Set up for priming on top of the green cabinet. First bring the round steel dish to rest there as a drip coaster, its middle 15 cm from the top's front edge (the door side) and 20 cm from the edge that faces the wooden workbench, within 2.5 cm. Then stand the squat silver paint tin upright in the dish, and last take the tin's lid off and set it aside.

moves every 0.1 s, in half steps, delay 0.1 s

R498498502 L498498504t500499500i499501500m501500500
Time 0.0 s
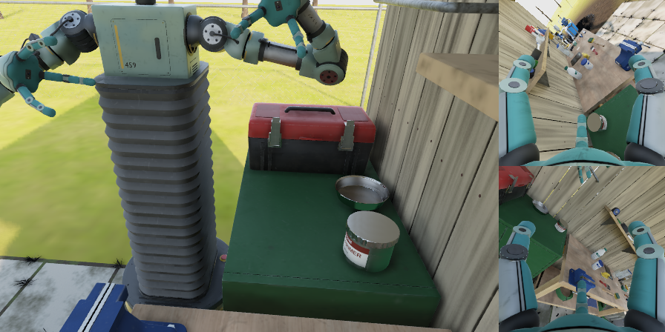C529 R403546425598507479482469407142t500418647i571541647m429541647e302577480 L515516424484529406406526524142t500582647i571459647m429459647e565552502

L497502494502498498500t500491500i492505500m508505500
L496510482506494495500t500488500i490506500m510506500
L492520461513490491500t500489500i490505500m510506500
L490532443521484488500t500492500i490505500m509505500
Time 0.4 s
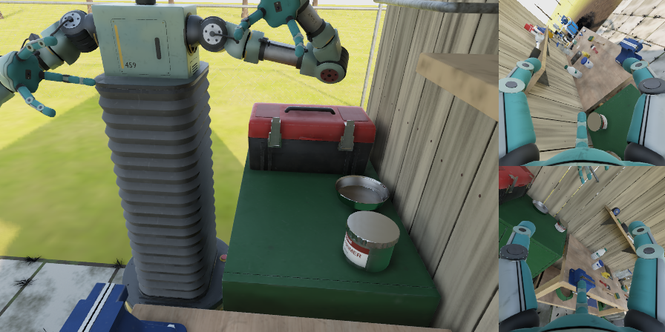C529 R403546425598507479482469407142t500418647i571541647m429541647e302577480 L515517423485530406406526523132t500574647i564463647m436463647e565551502

L493542434526478483500t500494500i490505500m510506500
L497550436530474481500t500495500i490506500m510506500
L502554445532472478500t500495500i491506500m510505500
L505556457532472478500t500493500i490506500m510506500
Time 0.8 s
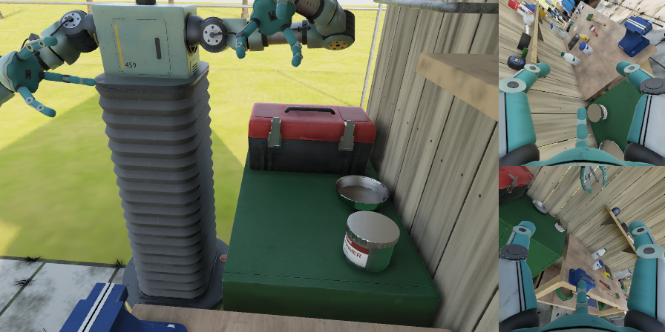C529 R403546425598507479482469407142t500418647i571541647m429541647e302577480 L515524413498543410407532517108t500565647i552469647m448470647e567527505

L509556471532470478500t500492500i490506500m510506500
L514556484532470480500t500492500i490506500m510506500
L522556500532470480500t500492500i490506500m510506500
L532556515532470480500t500491500i490506500m510506500
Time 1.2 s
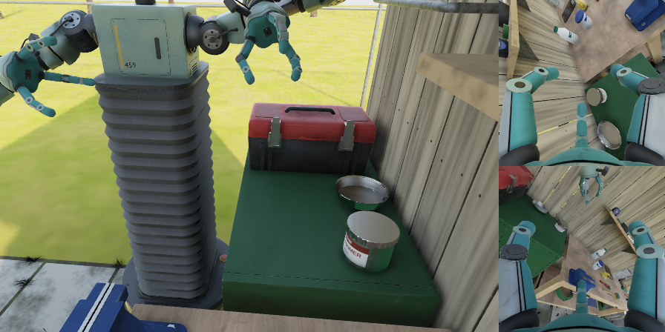C529 R403546425598507479482469407142t500418647i571541647m429541647e302577480 L517535407521559422409541507081t500555647i540477647m460477647e559498500

L541556530532470478500t500491500i489506500m511506500e459446458
L549558545532470478500t500489500i489506500m511506500
L556560556532470478500t500488500i489506500m511506500
L564562568532470478500t500488500i495503500m505503500
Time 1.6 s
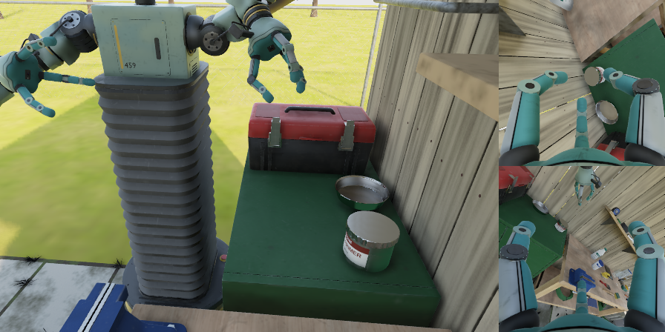C529 R403546425598507479482469407142t500418647i571541647m429541647e302577480 L523544411537567436413550501058t500545647i529483647m471483647e553488494

L571562577530470477500t500487500i496502500m504502500
L575564584529470475500t500493499i498501499m502501499
L580564588531472474500t500490496i485509493m515509493
L584564590531474474500t500495500i499501500m501501500
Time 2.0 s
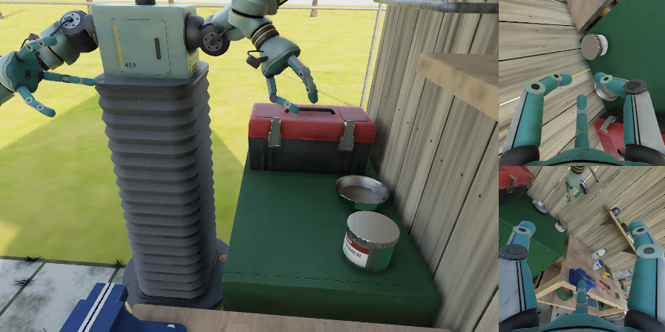C529 R403546425598507479482469407142t500418647i571541647m429541647e302577480 L536556424557570457422562496037t500529647i522487647m478487647e550484492

L586562587533474474500t500490497i489506495m511506495
L588562587533476474500t500481492i480512487m520512487e497510474
L583558580531478474500t500498500i499500500m501500500
L576554570530480479500t500507504i512493506m488493506
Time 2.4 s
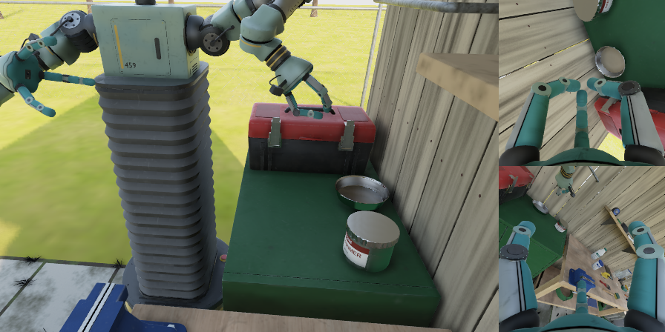C529 R403546425598507479482469407142t500418647i571541647m429541647e302577480 L551566438572566479432573498002t500513641i506497639m494497639e549484490

L560542554524484483500t500512506
L542528538519488488500
L525516524
L511506513506496495500
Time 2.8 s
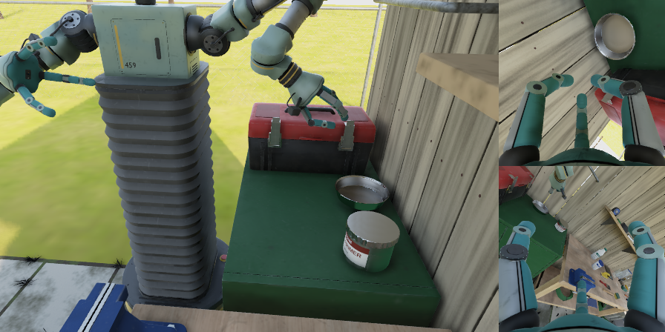C529 R403546425598507479482469407142t500418647i571541647m429541647e302577480 L561573446579561494439579503032t500524647i521488647m479488647e549486486

hold
hold
hold
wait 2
L498496502
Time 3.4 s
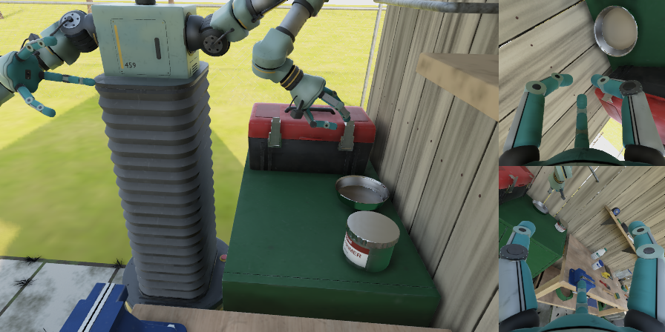C529 R403546425598507479482469407142t500418647i571541647m429541647e302577480 L562574447580560496440580504033t500525647i521488647m479488647e548487484

L498494504
hold
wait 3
R498500504 L498500502
R498510504e502514498 L498510502e500516498
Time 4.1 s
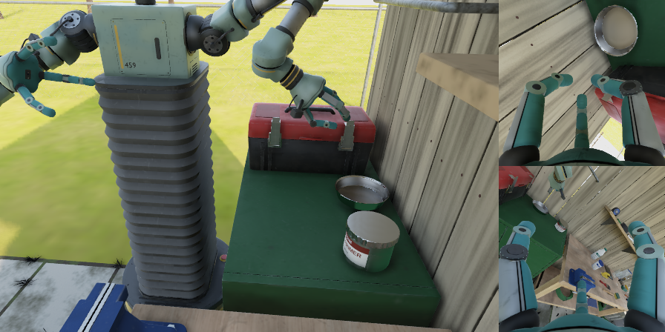C529 R403546425598507479482469407142t500418647i571541647m429541647e302577480 L562574447580560496440580504033t500525647i521488647m479488647e548486485

R498524504e502528498 L498524502e500530498
R498542502e502546498 L498542504e500548500
R500556502e504560498 L498556504e500560496
R500568502e504568502 L498568502e501568492
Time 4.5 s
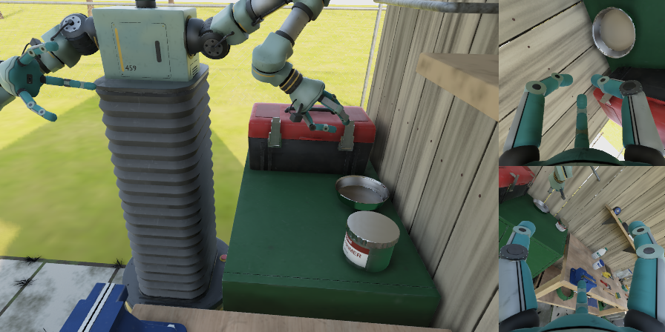C529 R403550425598507479482469407142t500418647i571541647m429541647e302580480 L562577447580560496440580504033t500525647i521488647m479488647e548490484

R500570502e504570502 L498568502e501570490
R498564502e502566502 L500564502e499566492
R498556502e502560498 L500556502e500560496
R498554504e502558498 L498554502e500558498
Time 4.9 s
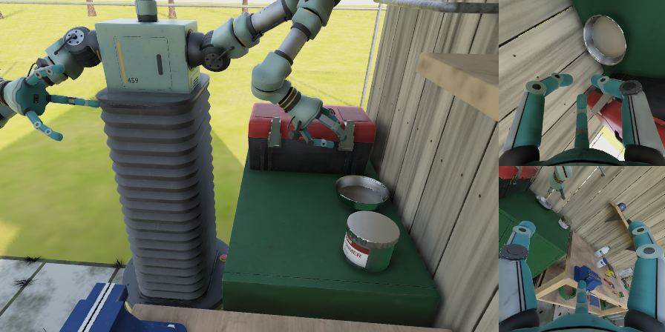C529 R403560425598507479482469407142t500418647i571541647m429541647e303591481 L562587447580560496440580504033t500525647i521488647m479488647e549501484

R498554504e502558498 L498552502e500558498
R498554504e502558498 L498552502e500556498
R498552502e502556496 L498552502e498556498
R498554502e502558498 L498554502e498558498
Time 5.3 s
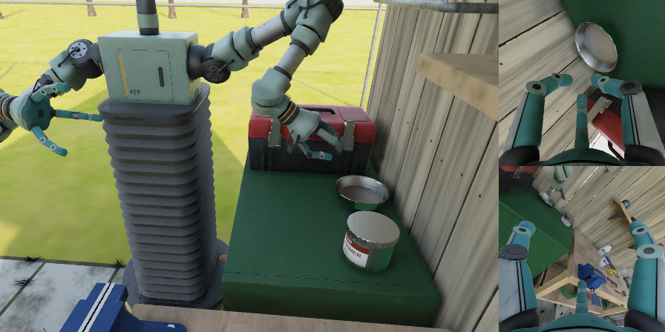C529 R403570425598507479482469407142t500418647i571541647m429541647e302600481 L562598447580560496440580504033t500525647i521488647m479488647e549510484

R498554502e502558496 L498556504e498558498
R498556502e502560498 L500556504e500560498
R500552502e502556496 L500552504e498556500
R500542502e501550492 L500542502e498550504
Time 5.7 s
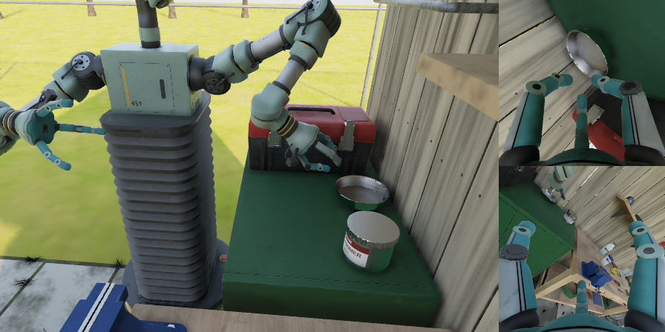C529 R403579425598507479482469407142t500418647i571541647m429541647e302610481 L562607447580560496440580504033t500525647i521488647m479488647e549520484

R500528502e501536494 L498526502e498534504
Le498518502
hold
hold
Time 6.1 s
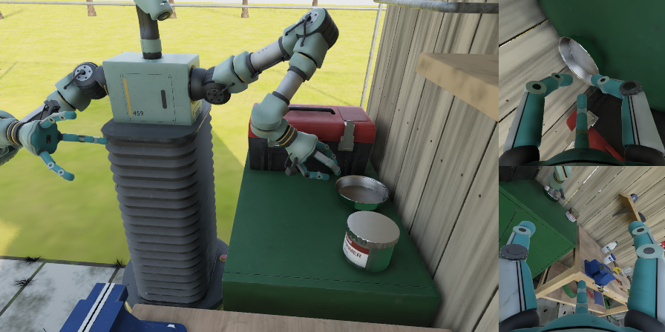C529 R403585425598507479482469407142t500418647i571541647m429541647e302616480 L562613447580560496440580504033t500525647i521488647m479488647e548526485

hold
L508522499
L516544498
L524566497
